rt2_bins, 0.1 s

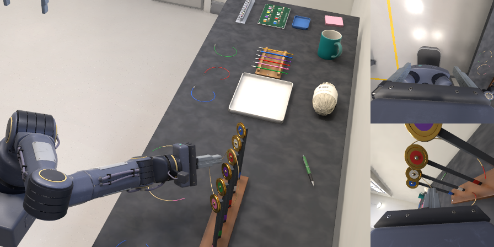R 199 -678 1002, 65 -75 -10, -40 -22 -89, 0. L 375 -39 1254, 0 0 -100, 0 -100 0, 110. Camera -1044 -872 2069, 78 18 -61, 28 -96 7

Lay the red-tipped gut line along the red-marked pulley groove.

0 130 129 121 122 138 129 254 128 128 128 128 128 128 0
